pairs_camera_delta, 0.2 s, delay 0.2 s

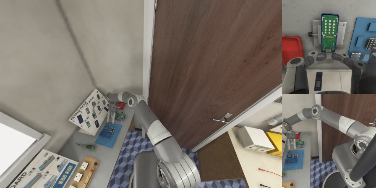R -296 232 1097, 0 72 70, -25 67 -70, 13, tips 0 -20 158, 30 124 157, 0 17 160, -30 124 157. Base. Camera 1000, 0 -70 -71

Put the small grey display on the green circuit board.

position x=+0 y=-13 z=-13 rotation rx=-0.1 ry=+0.0 rz=-0.1 grip=+1 thumb thumb_x=+0 thumb_y=+0 thumb_z=+0 index index_x=+0 index_y=+0 index_z=+0 middle middle_x=+0 middle_y=+0 middle_z=+0 ring ring_x=+0 ring_y=+0 ring_z=+0 | base forward=+0 left=+0 turn_left=+0.0
